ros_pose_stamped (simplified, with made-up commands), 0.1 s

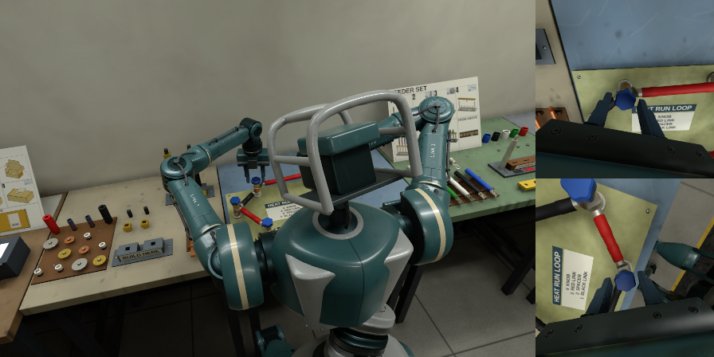R 299 -94 94, 0 0 -100, -88 -48 0, 44. L 523 89 97, -1 0 -100, -28 -96 0, 44. Base. Camera -394 220 822, 77 -15 -62, -23 -97 -6
right_pose: {position: {x: 0.2988, y: -0.0937, z: 0.0942}, orientation: {x: -0.860, y: 0.510, z: 0.000, w: 0.001}}
right_gripper: {position: 0.0443}
left_pose: {position: {x: 0.5232, y: 0.0889, z: 0.0966}, orientation: {x: -0.990, y: 0.143, z: 0.005, w: 0.000}}
left_gripper: {position: 0.0443}
base: {forward: 0.0000, left: 0.0000, turn_left: 0.000}

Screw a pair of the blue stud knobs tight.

right_pose: {position: {x: 0.2979, y: -0.0937, z: 0.0942}, orientation: {x: -0.923, y: 0.385, z: -0.001, w: -0.002}}
left_pose: {position: {x: 0.5256, y: 0.0895, z: 0.0956}, orientation: {x: -1.000, y: -0.002, z: 0.001, w: 0.000}}
base: {forward: -0.0001, left: 0.0001, turn_left: 0.000}
